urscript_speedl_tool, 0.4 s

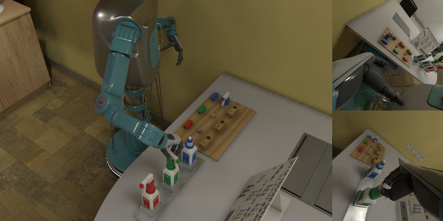R 11 1055 856, 0 100 0, 84 0 54, 8, tips 15 34 124, 23 55 125, 5 58 125. L 17 1097 1598, -46 22 -86, -77 -58 27, 96, tips 15 12 123, 21 -106 124, 4 -106 125. Base. Camera 1281, -1 69 72, 100 1 0

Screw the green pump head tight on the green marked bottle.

speedl(in_tool([-0.004, 0.002, 0.001, 0.00, 0.01, 1.59]), a=5) # right
rq_move(255) # right
set_thumb([0.000, 0.000, 0.000]) # right
set_index([0.000, 0.000, 0.000]) # right
set_middle([-0.002, -0.003, -0.001]) # right
speedl(in_tool([0.000, 0.000, 0.000, 0.00, 0.00, 0.00]), a=5) # left
rq_move(0) # left
set_thumb([0.000, 0.000, 0.000]) # left
set_index([0.000, 0.000, 0.000]) # left
set_middle([0.000, 0.000, 0.000]) # left
set_base([0.000, 0.000, 0.000])
